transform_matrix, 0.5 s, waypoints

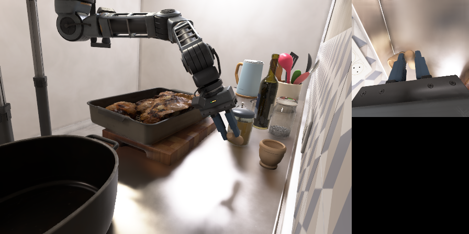R 768 -591 115, 46 -23 -86, -68 53 -51, 23. Camera 448 -1121 360, 27 90 -33, 96 -25 8
matrix: -0.573 -0.680 0.458 0.768 -0.816 0.529 -0.234 -0.591 -0.084 -0.507 -0.858 0.115; gripper: 0.023

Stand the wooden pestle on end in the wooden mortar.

matrix: -0.054 -0.904 0.424 0.830 -0.850 -0.181 -0.495 -0.582 0.525 -0.388 -0.758 0.160; gripper: 0.021
